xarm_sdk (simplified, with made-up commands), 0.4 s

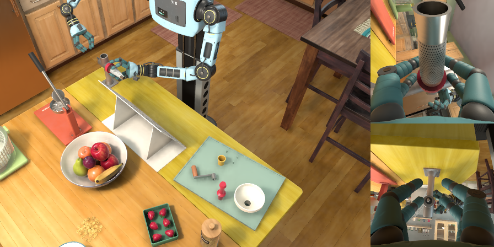R 383 -382 140, 15 69 -71, -99 13 -9, 30, tips 19 -23 131, 19 23 131, -19 23 131, -19 -23 131. L 432 -146 141, 75 -61 24, -27 4 96, 23, tips 19 20 128, 19 -19 128, -19 -35 130, -19 35 131. Base. Camera 1296 966 1360, -51 -37 -77, -60 80 1
right.set_servo_cartesian([383.2, -382.2, 140.5, -173.0, 44.5, -92.7])
right.set_gripper_position(229)
right.move_thumb(18.8, -23.1, 131.4)
right.move_index(18.6, 23.1, 131.4)
right.move_middle(-18.6, 22.8, 131.1)
right.move_ring(-18.6, -23.3, 131.4)
left.set_servo_cartesian([431.7, -145.6, 141.4, 76.1, -8.0, 52.9])
left.set_gripper_position(177)
left.move_thumb(19.3, 20.2, 127.9)
left.move_index(18.6, -19.2, 128.2)
left.move_middle(-18.6, -34.9, 130.2)
left.move_ring(-18.6, 35.3, 131.5)
base.move(0.0, 0.0, 0.0)

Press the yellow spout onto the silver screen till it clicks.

right.set_servo_cartesian([383.5, -382.3, 140.4, -173.0, 44.4, -92.7])
right.set_gripper_position(230)
right.move_thumb(18.8, -23.2, 131.4)
right.move_index(18.6, 23.5, 131.2)
right.move_middle(-18.6, 22.9, 131.0)
right.move_ring(-18.6, -23.4, 131.4)
left.set_servo_cartesian([432.8, -145.0, 141.2, 76.0, -7.8, 53.4])
left.set_gripper_position(490)
left.move_thumb(18.3, 40.0, 130.1)
left.move_index(18.6, -40.5, 130.7)
left.move_middle(-18.6, -41.3, 130.7)
left.move_ring(-18.6, 41.3, 130.5)
